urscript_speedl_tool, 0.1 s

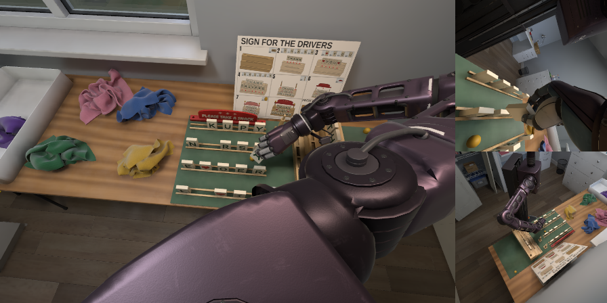R 107 494 244, -49 86 17, -64 -22 -73, 8, tips 13 31 105, 19 52 104, 3 52 104, -8 34 55, -18 33 50. Base. Head -32 64. Camera 656, 0 90 44, 100 0 0

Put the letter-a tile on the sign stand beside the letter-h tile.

speedl(in_tool([0.125, -0.208, -0.161, 1.07, -0.02, 0.82]), a=5)
rq_move(255)
set_thumb([0.000, 0.000, 0.000])
set_index([0.000, 0.000, 0.000])
set_middle([0.000, 0.000, 0.000])
set_ring([0.000, 0.000, 0.000])
set_little([0.000, 0.000, 0.000])
set_base([0.000, 0.000, 0.00])
set_head([0.00, 0.00])
